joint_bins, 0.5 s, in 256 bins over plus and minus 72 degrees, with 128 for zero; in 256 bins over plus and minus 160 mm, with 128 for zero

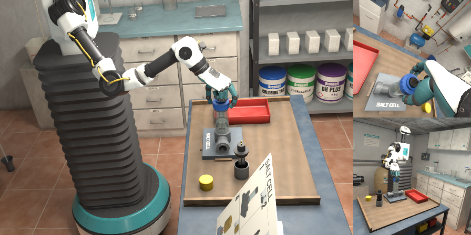R joints 30 33 89 19 -84 20, 550 -472 204, 1 1 -100, 92 -40 0, 63, tips 15 8 125, 24 86 125, 6 86 126, -10 40 66, -21 39 59. Torso joints 436. Base. Camera 439 -1656 949, -3 83 -56, 99 -2 -10

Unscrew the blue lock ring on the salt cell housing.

152 102 89 59 102 208 168 128 128 128 128 128 128 128 128 128 128 128 128 128 128 128 128 128 128 128
